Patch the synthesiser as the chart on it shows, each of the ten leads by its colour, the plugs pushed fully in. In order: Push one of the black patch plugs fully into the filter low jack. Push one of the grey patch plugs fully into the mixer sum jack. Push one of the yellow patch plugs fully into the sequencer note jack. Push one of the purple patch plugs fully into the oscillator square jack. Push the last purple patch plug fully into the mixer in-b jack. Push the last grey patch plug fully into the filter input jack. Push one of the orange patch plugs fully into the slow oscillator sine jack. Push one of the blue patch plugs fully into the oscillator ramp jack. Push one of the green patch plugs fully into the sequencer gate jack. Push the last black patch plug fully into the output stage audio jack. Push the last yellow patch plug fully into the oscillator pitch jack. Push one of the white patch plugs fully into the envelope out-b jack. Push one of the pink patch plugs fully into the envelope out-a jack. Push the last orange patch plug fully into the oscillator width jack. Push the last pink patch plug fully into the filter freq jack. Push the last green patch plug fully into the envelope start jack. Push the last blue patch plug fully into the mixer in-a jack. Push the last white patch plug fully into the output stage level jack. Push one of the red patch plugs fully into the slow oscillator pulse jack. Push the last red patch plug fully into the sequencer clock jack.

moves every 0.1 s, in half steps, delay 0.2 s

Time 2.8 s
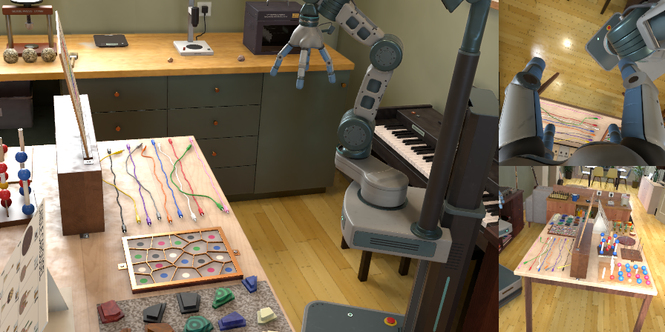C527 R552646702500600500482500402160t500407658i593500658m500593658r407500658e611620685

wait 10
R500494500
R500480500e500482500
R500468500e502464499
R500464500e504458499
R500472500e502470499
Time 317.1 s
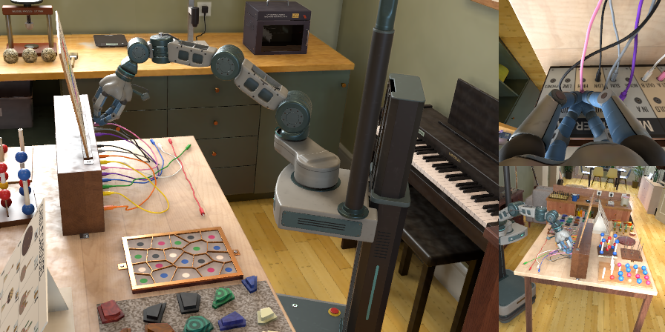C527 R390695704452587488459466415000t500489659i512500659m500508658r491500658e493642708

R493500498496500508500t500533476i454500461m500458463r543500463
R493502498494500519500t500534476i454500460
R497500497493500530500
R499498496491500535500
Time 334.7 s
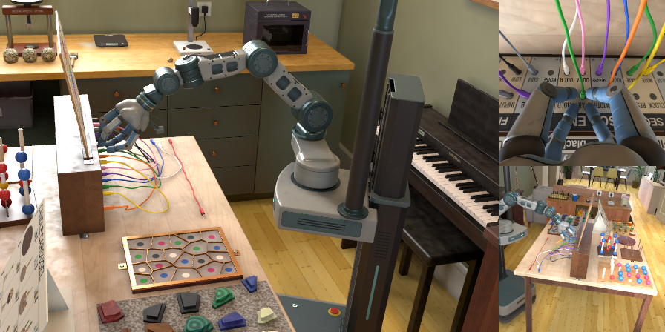C527 R406694657434572478474451417024t500477657i523500657m500520658r479500658e516632691

R556476552501522496500
R532492561500530494500i499500500
R515504562501536491500
R511506562502538493500
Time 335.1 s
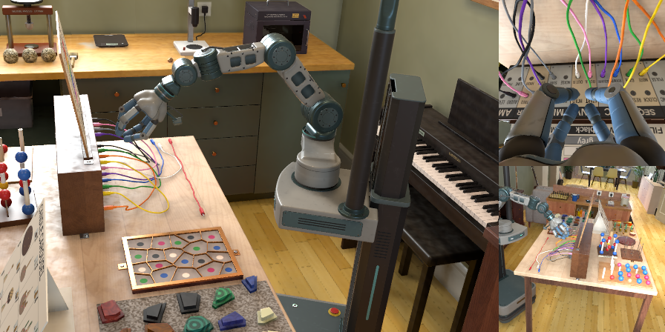C527 R418689667433573487463452421022t500479657i521500658m500521658r479500658e529627693

R510508560502536493500
R509508562500536494500
R509508562500536494500
R508508561500536494500
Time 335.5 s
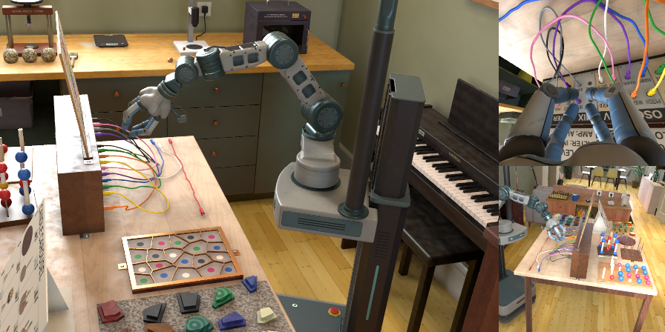C527 R421690681436576505441454434022t500479657i521500658m500521658r479500658e531625692

R508510561500538494500
R509510562500538494500e484512497
R509512562498536494500e481514500
R511514562498536494500e475514500
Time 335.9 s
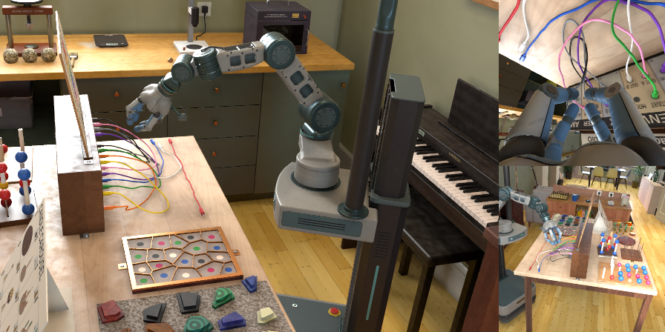C527 R423692694443579521423457453022t500479657i521500658m500521658r479500658e529626692

R509520562498536494500e473514503
R509522562498536494500e472518504
R512526564496536495500
R511528562496536495500
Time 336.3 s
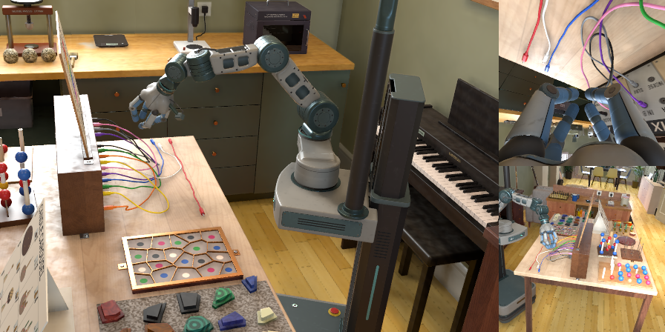C527 R425696708453582533412459476022t500479657i521500658m500521658r479500658e525629693

R511532562496536495500
R509534562497536497500
R508536567497536497500
R507538568497534497500
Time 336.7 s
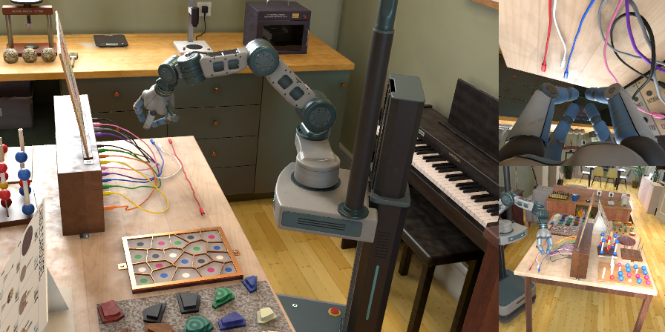C527 R428702722466585541407462501022t500479657i521500658m500521658r479500658e518632695

R503536556497526497500
R499528540497516499500
R496518525498508501500
R496512512
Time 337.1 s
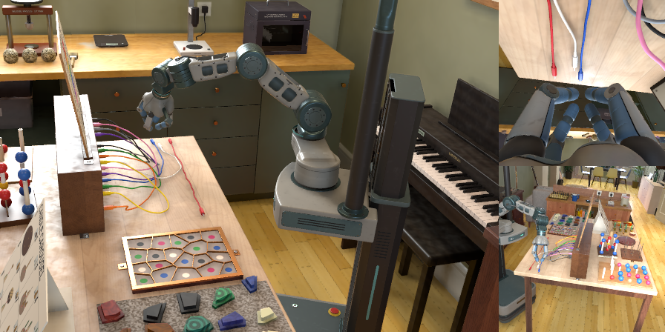C527 R429710735478587545409465523022t500479657i521500658m500521658r479500658e511637698

R498506505
R499502503
hold
hold
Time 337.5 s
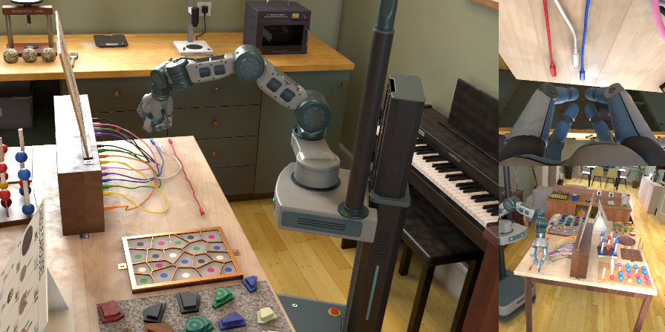C527 R429712737478587545410465525022t500479657i521500658m500521658r479500658e509639700

hold
R497516503499498498500
R494534506499494498500e494522508
R491548510497494499500
R493548509498494501500
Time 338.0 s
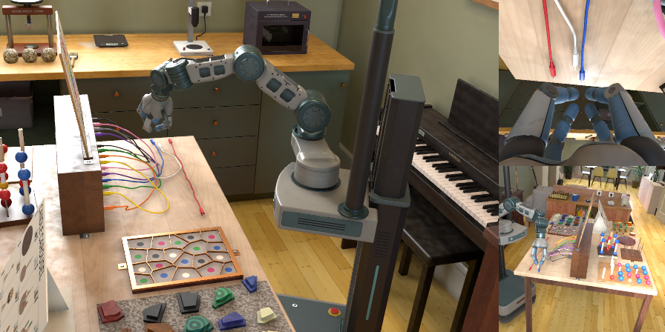C527 R429713738478587545410465524022t500479657i521500658m500521658r479500658e508640700

R496536506
R498520501
R502508499500500500500
R502506499
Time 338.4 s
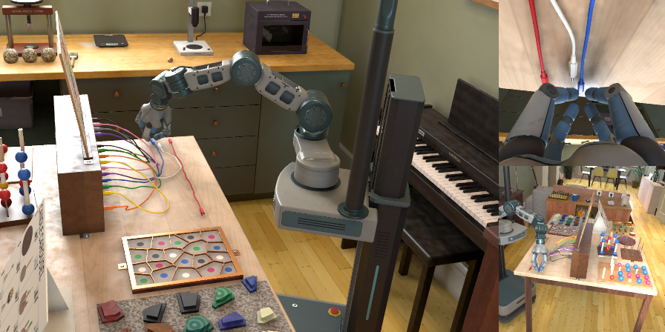C527 R427723739477587543408466521022t500479657i521500658m500521658r479500658e507644702

hold
R503502501
R504500501
R506500498
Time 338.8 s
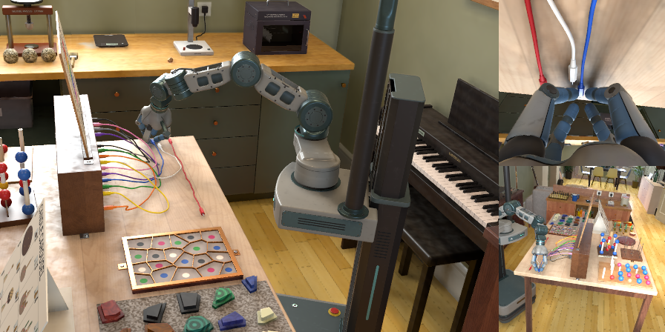C527 R427724739477587543408466521022t500479657i521500658m500521658r479500658e507645702

R504498494
R505498490
R505500490
R504500492
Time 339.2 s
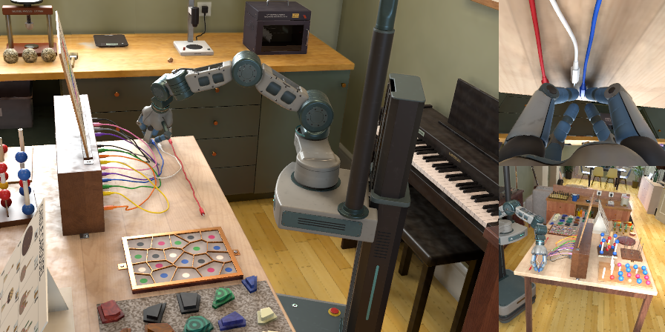C527 R428724739477587543409466521022t500479657i521500658m500521658r479500658e508645702

R503502497
hold
R500502500
hold
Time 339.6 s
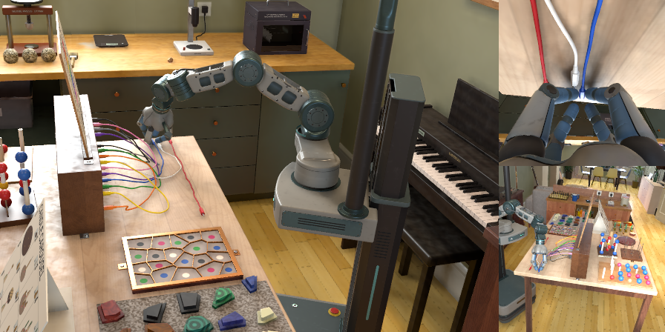C527 R429724737477587543409466521022t500479657i521500658m500521658r479500658e509644701

hold
hold
Rt500502500i497500500m500497500r503500500
Rt500504500i495500500m500494500r505500500
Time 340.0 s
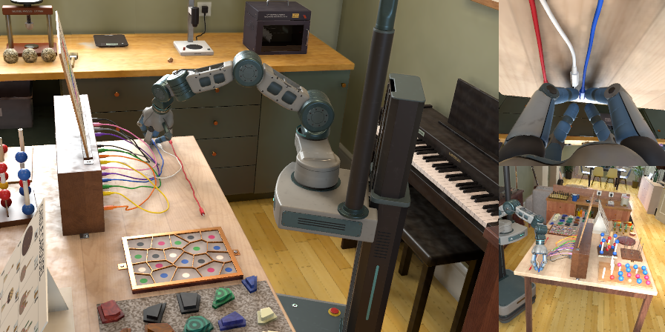C527 R429725737477587543409466521022t500479657i520500658m500521658r479500658e508644701

Rt500504500i495500500r505500500
Rt500505500i494500500m500494500r505500500
Rt500505500i494500500m500494500r505500500
Rt500499500i494500500m500494500r505500500
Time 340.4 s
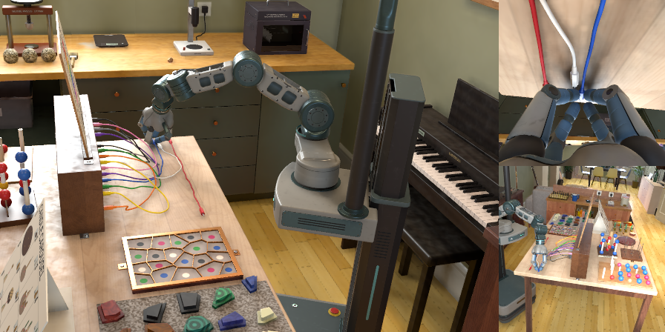C527 R429725737477587543408466521014t500483657i517500658m500516658r483500658e508644701

Ri493500499m500494500r505500500
Ri491500498m500494499r506500499
R500500500r506500499
Rt500503499i492500496m500494497r505500497
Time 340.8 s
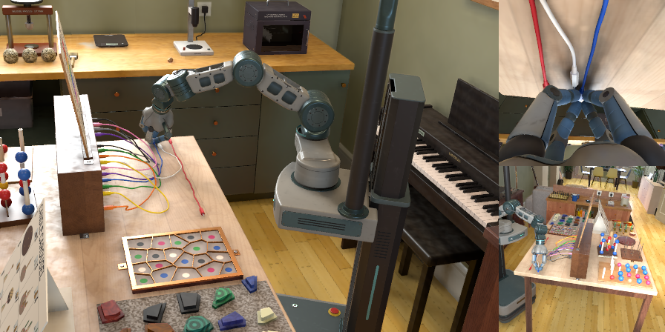C527 R429725737477587543409466521009t500483658i514500659m500511658r488500658e508644701

Rt500506497i488500493m500489494r509500494
Rt500507497r510500494
hold
Rt500505498r509500496
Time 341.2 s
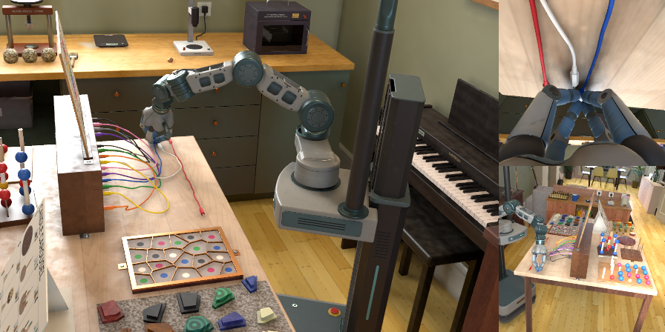C527 R429725737477587543408466521007t500483657i512500659m500510659r489500658e508644701

hold
hold
R497498499500498500500
R493498498500496500500
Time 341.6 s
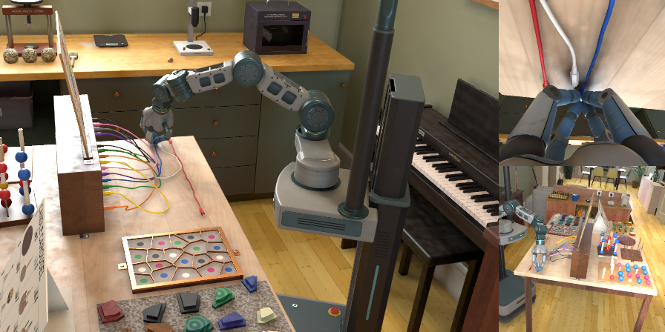C527 R429725737477587543408466521006t500485657i512500659m500509658r489500658e508644701

R483498495500492500500
R475500494500488500500
R477500493500490500500
R486500496500494500500
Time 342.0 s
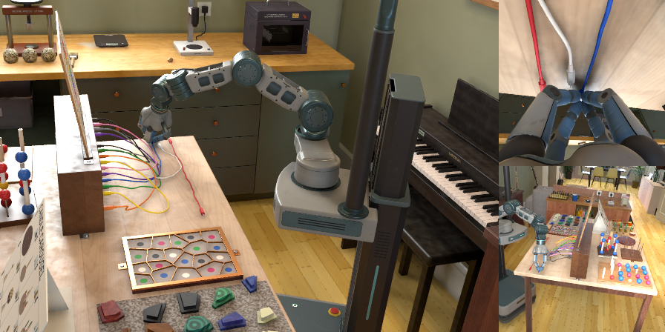C527 R426724737475587542408466517006t500485657i512500659m500510658r489500658e508644701

R493500498
R496500499500498500500
R497500499
hold
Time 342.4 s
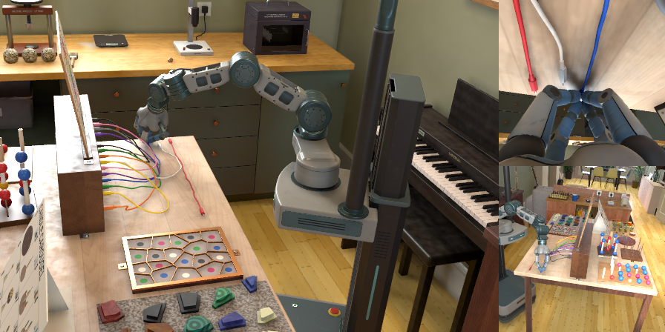C527 R423724736474587541407466513006t500485657i512500659m500510658r489500658e506645701

hold
Rt500504498i490500495m500492495r507500496
Rt500500499i498500497m500500498r500500498
Rt500496500i506500498m500508498r493500499
Rt500495501i509500499m500511500r490500500
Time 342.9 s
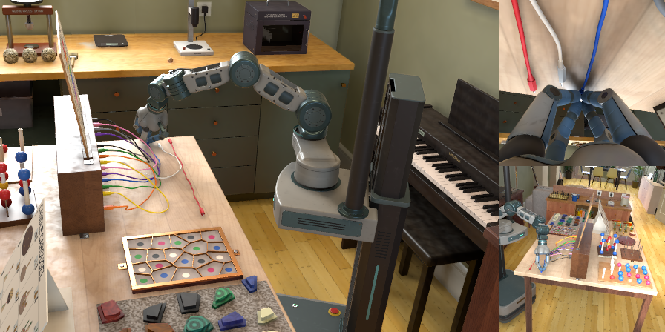C527 R423724736474587541407466513006t500484657i512500659m500510658r489500658e506645701

Rt500496501i509500499m500509500
Ri505500500
hold
hold
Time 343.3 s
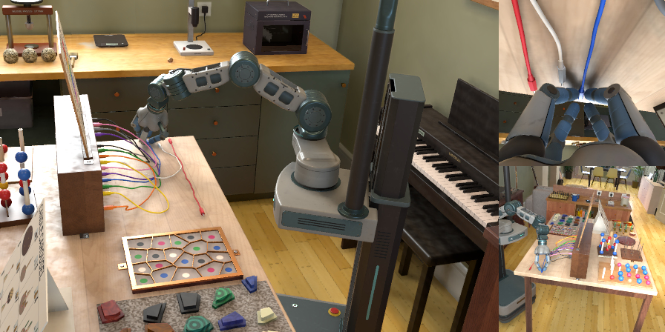C527 R423724736474587541407466513021t500479657i521500657m500520658r480500658e506645701

hold
R503500501
hold
hold
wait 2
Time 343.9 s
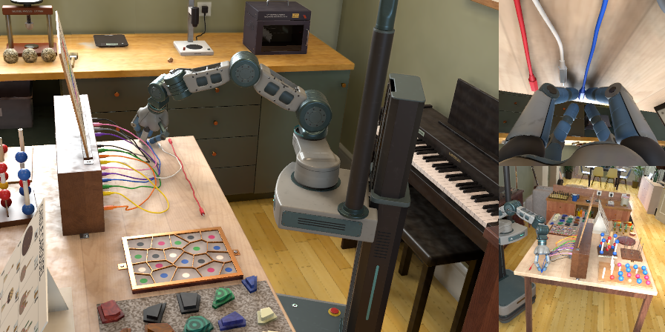C527 R424724736474587541407466513023t500479658i521500657m500521657r479500658e506645701

Rt500505500i495500500m500495500r506500500
R501500502500502500500
R499500503500504500500t500505500i495500500m500495500r506500500
R499500503500504500500t500506500i495500500m500495500r506500500
R501500502500504500500i495500500m500495500r506500500
R501500502500506500500t500506500i495500500m500495500r506500500
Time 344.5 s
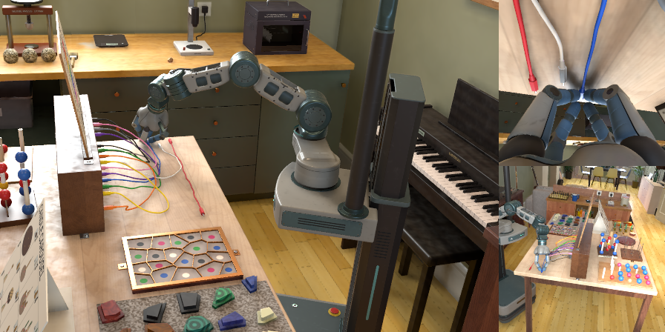C527 R424724736474587541407466514014t500484658i517500657m500516658r484500658e506645701

Rt500507499i494500499m500495500r506500499
R498502501500504500500t500508499i493500499m500494500r506500499
Ri492500499m500493499
hold
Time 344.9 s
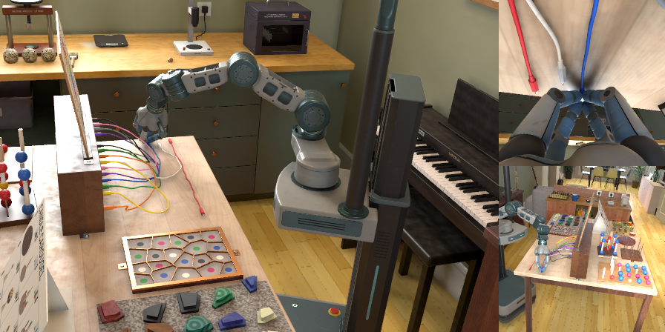C527 R424724737476587542408466517005t500488659i514500659m500512658r489500659e505645701

Rt500512494i487500493m500488493r513500493
R499504503t500514492i482500490m500483490r518500490
Rt500519489i475500485m500476485r525500485
R499500503t500529481i463500472m500464473r538500472
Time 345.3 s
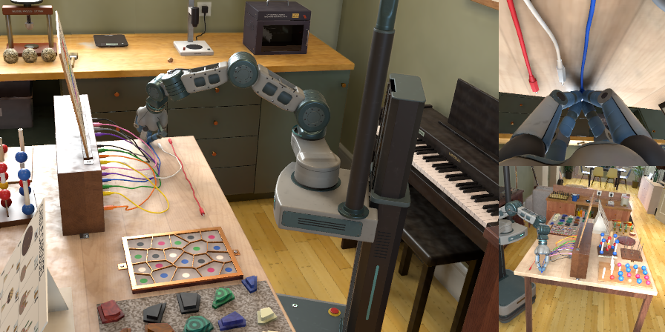C527 R424724736476588542408466519002t500489660i513500660m500510659r489500660e504645701

R499498503i462500471m500463472r538500471
R500490500t500527483i465500475m500467476r535500475
R501476497t500521487i472500482m500475483r527500482
R508458497500494500500t500517491i479500488m500481489r521500488
